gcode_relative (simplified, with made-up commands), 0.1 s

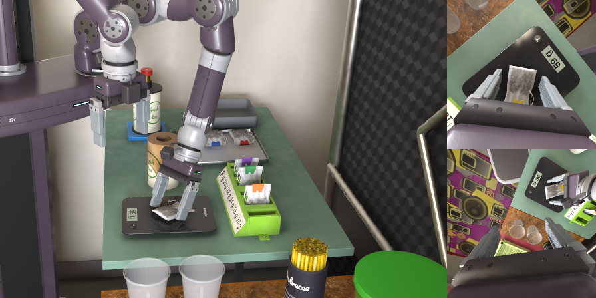R 344 48 281, 0 0 -100, 0 100 0, 94. L 319 195 38, 5 -43 -90, -100 -8 -2, 79. Base. Camera 1303 -617 793, -64 64 -42, 69 72 5

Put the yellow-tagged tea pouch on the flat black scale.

T2 G91 G1 X-0.1 Y0.0 Z-0.3 A0.0 B0.0 C0.0 S82.4
